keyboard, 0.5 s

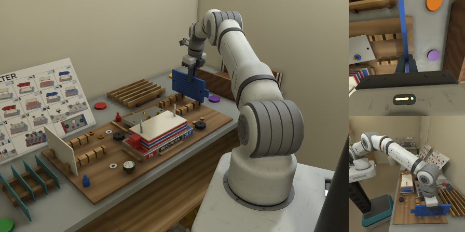R 86 559 1304, -9 99 11, 71 -2 71, 9. Base. Camera 703, 1 50 86, 100 -1 0

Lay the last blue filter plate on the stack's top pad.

> a6 r20 s26 i13 q9 l6 x9
